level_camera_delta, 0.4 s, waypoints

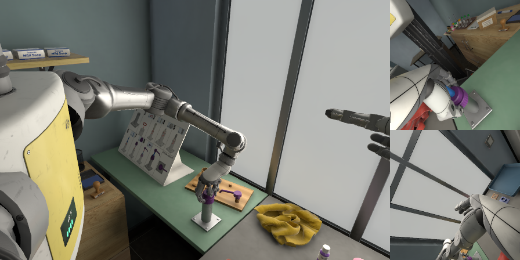R 282 147 377, -29 9 95, 89 41 23, 104, tips 9 -10 133, 25 112 135, 7 113 135, -11 113 131. L 76 620 759, 1 100 -1, 81 0 59, 43, tips 14 -21 134, 25 -80 135, 7 -80 135, -11 -47 60. Base. Camera 1598, 2 41 91, 100 -4 0

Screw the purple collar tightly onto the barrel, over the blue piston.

R500500501i500500500r500500500 L500502500502535501502t500501500i500499500m500499500r500500500 B500500500
